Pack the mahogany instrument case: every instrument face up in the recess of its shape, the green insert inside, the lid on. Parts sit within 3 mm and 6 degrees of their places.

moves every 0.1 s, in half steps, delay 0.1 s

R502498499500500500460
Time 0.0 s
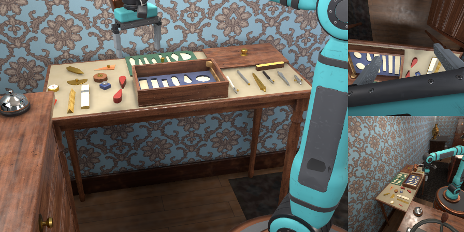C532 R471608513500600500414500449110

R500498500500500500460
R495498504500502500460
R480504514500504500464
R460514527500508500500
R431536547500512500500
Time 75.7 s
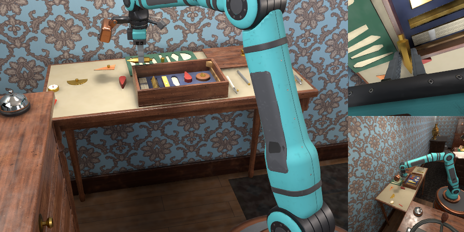C532 R467649591500600501521501402021

R571496481500396500500
R571496481499396498500
R571496481499396498500
R572496480499396498500
R570496479500398500500
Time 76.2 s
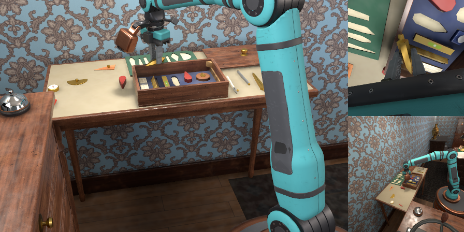C532 R481649587500600500582501442021

R570496479500398500500
R569496482500400500500
R561496483501410497500
R551500486501426497500
R534512489501448497500
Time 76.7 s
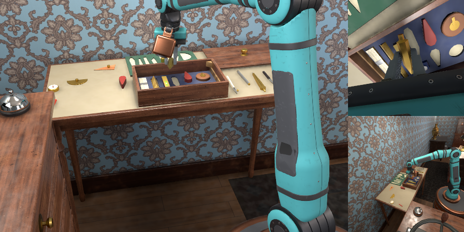C532 R494649583499600500600501505021

R521530493499468498500
R511552495
R504562498
R502556499
R502538499
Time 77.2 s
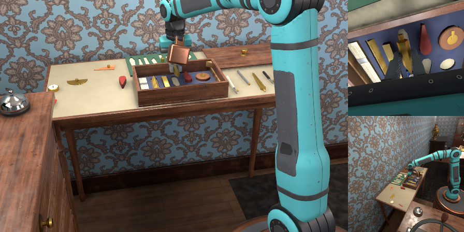C532 R496658583500600500598500519021

R501518497
hold
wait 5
R499498498
hold
hold
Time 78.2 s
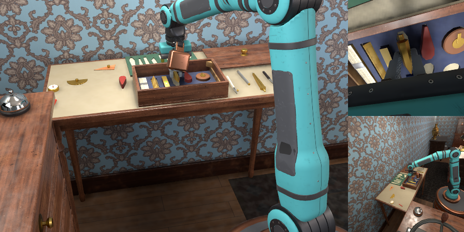C532 R496662582500600500598500519021

R500498500
R499502498
R499508498
R501514497
R501516497
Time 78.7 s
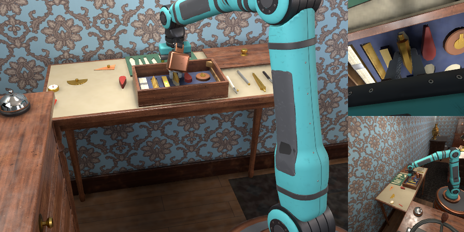C532 R496664582500600500598500519021

R502514499
R501510497
hold
R499502498
hold
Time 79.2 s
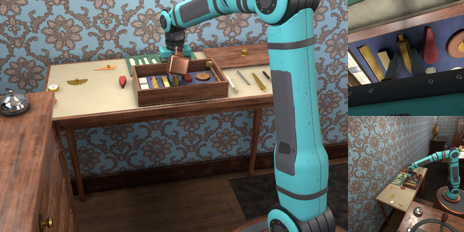C532 R496666582500600500598500519021

R500498500
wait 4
R502498499
hold
hold
R501500497500500500510
R501500497500500500504
hold
hold
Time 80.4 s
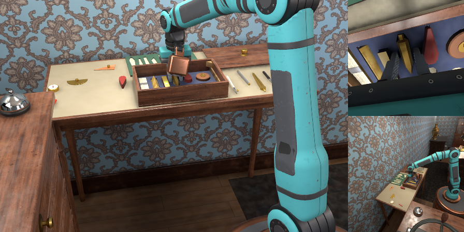C532 R496666582500600500598500519025

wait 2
R502496499
R502492499
R502478499
R497462499
R484444499
R465434500
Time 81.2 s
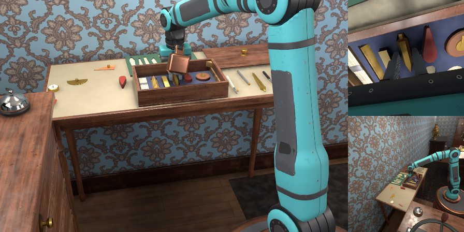C532 R496663582500600500598500519025

R428434502501504502500
R396444503501506502500
R366462504500508500500
R347478506500508500500
R340488507500508500500
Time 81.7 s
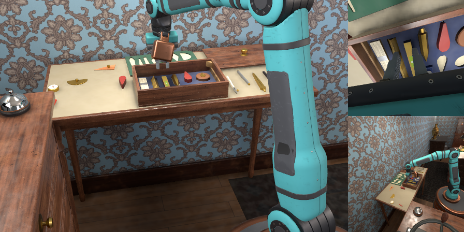C532 R481652583500600500599500516025

R342494506501508502500
R361498504501506502500
R385500504501504502500
R424506502
R457516502501502502500
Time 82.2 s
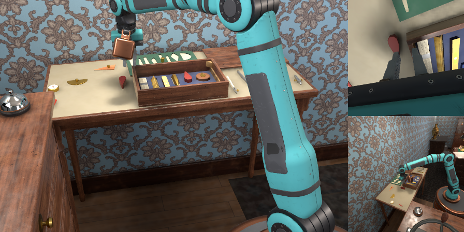C532 R451651585500600500599500511025

R482532499
R494544501
R500542500
R502532499
R502516499
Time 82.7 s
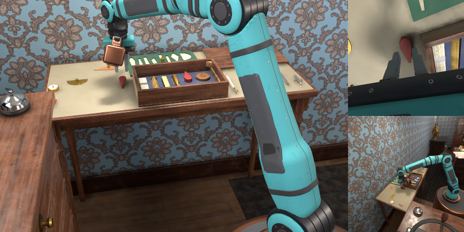C532 R445659585500600500599500510025

hold
hold
hold
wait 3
R504496500
hold
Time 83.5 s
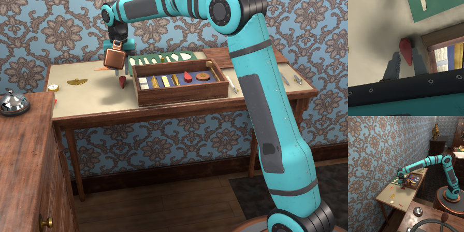C532 R445660585500600500599500510025

hold
R502496499
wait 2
R502502499500500500513
R502508499
R502520499
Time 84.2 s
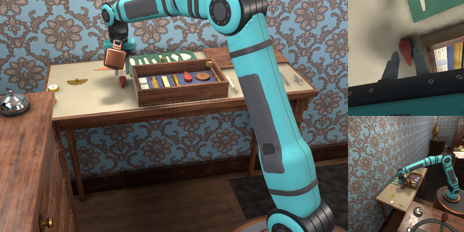C532 R446660586500600500599500510038

R500530500498498501500
R500534500
R502530499
R502520499500500500500
R502510499
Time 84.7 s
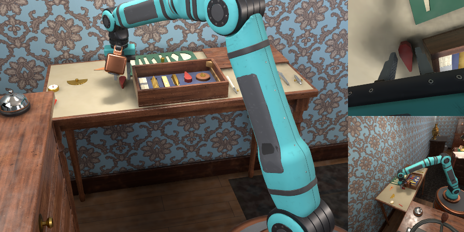C532 R445666586500600500599500511038

R502504499
hold
hold
hold
R502498499500500500483
hold
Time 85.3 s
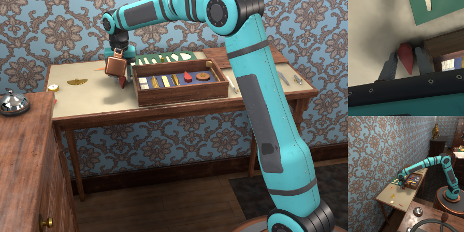C532 R445668586500600500599500511038

hold
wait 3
R502490499500500500490
R502482499
R502456499
R502432499
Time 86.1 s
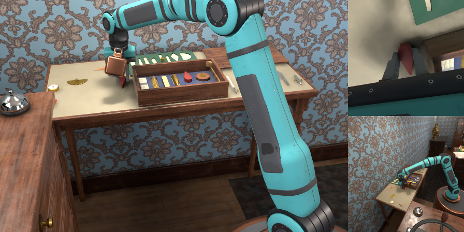C532 R445667586500600500599500511027

R502410499
R504404498
R504420500
R512442497
R530466493
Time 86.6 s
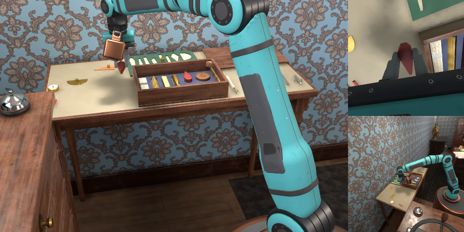C532 R446651586500600500599500511027

R557482485500498500500
R592490476500496500500
R621494467
R642494460500494500500
R654494457
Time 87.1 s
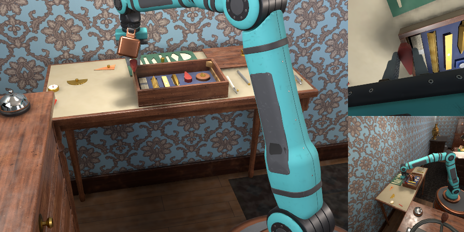C532 R464649581500600500599500513027

R658496457500494500500
R660502456
R658516457499494498500
R654534457
R637552462499496498500
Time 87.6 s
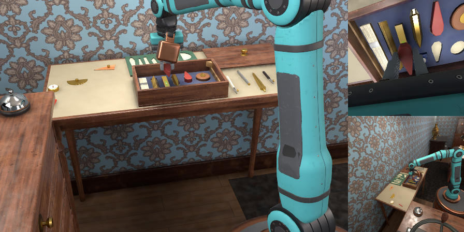C532 R492650572499600500599501517027

R613560468499496498500
R580552477
R549536487
R524516494
hold
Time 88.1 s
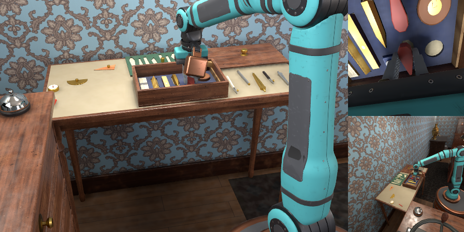C532 R511661567500600500598500519027

R503498497
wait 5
R499496498
hold
hold
R501498497
R501502497
R501508497
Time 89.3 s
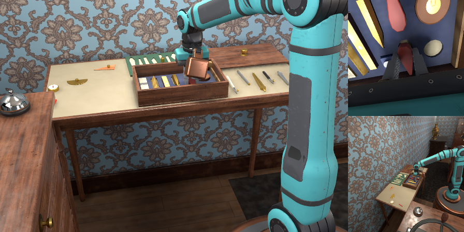C532 R511662567500600499598500519027

R499514498
R500516500
R500514500
R502508499
R501504497
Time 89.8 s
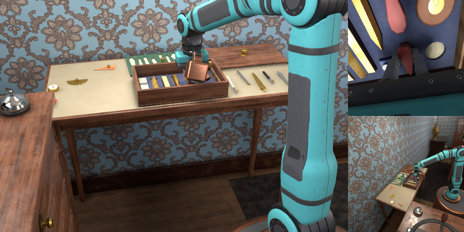C532 R511665567500600500598500519027

hold
R501498497
hold
hold
R502498499503500501510
R502498499503500501505
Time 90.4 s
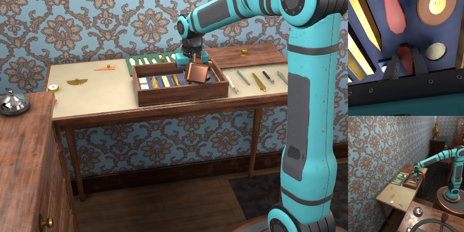C532 R511666567500600499598500519027

hold
R499498498500500500500
hold
hold
hold
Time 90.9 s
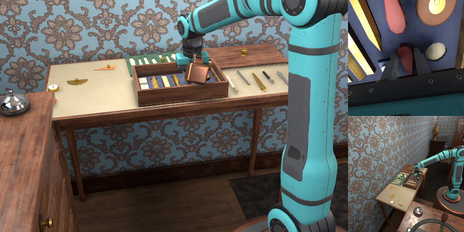C532 R511666567500600500598500519032

R502490499
R502480499
R500454500
R495434498
R479424498
R456428500500502500500
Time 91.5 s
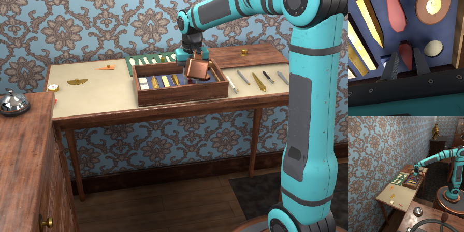C532 R511659567500600500598500519032

R415450501500504500500
R378472503500508500500
R350488504500510500500
R335496505500510500500
R328498503501510502500
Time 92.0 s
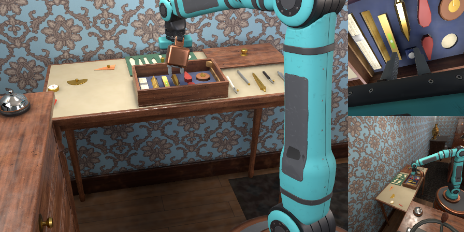C532 R490651568501600500599499514032

R324498503501510502500
R324498503501510502500
R323498506501510502500
R323498506499510503500
R324498505499510503500
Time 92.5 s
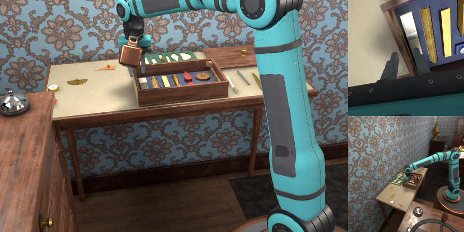C532 R458651569501600500600499508032

R324502505499510503500
R324506505501510502500
R324514505501510502500
R324522505501510502500
R324530505501510502500
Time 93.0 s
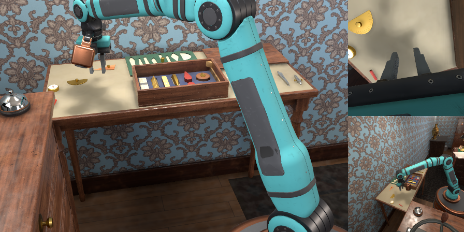C532 R419652571501600500600499500032

R329536505501508502500
R344536505501508502500
R370532504501506502500
R409522504501506502500
R446512502
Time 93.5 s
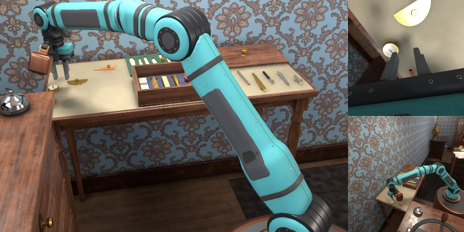C532 R389659573501600500600499494032

R475502503
hold
hold
hold
hold
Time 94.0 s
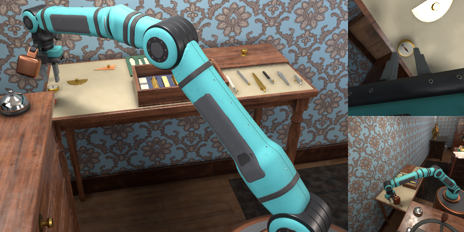C532 R382661573500600500600500493032

hold
hold
R504496500
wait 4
R502500499498500501523
R502506499
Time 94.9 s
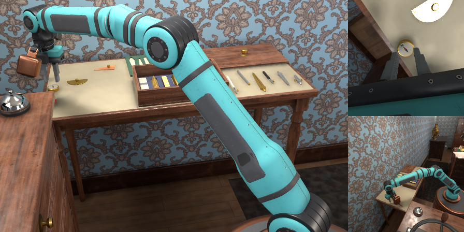C532 R382661573500600500600500493036

R501518497
R501528497
R501532497
R502530499
R504522498
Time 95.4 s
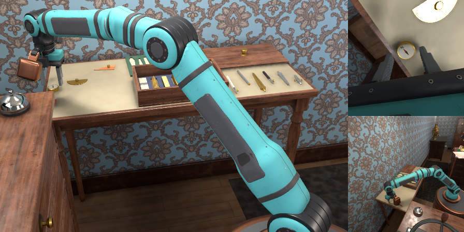C532 R382665573500600500600500493055

R502512499
R502504499
hold
hold
hold
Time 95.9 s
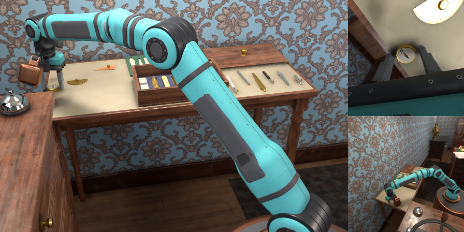C532 R382668573500600500600500493055

R502496499501500502480
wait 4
R504496498500500500496
hold
hold
R502494499
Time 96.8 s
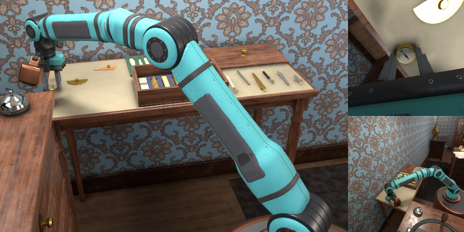C532 R382668573500600500600500493038

R502492499
R503484501
R504476500
R509462500
R517450499
R543438498
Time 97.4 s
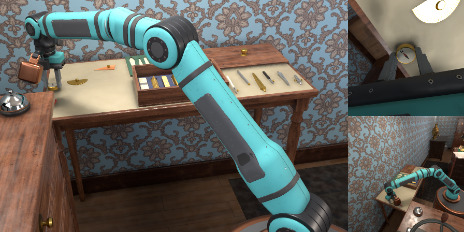C532 R382666573500600500600500493038

R575432497
R615434496
R645438496
R662452494
R670464493
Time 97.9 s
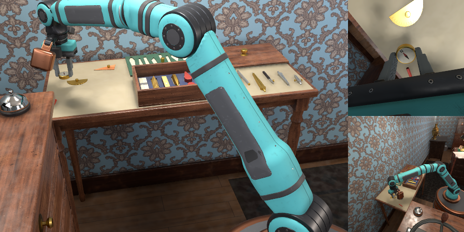C532 R398654572499600500600501493038

R673478494
R673486494
R673492494
R676494495
R675496493
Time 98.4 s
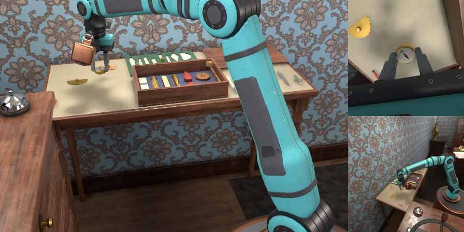C532 R435649571499600500600501493038

R675496493
R673498494
R674496496
R674496496
R674496496
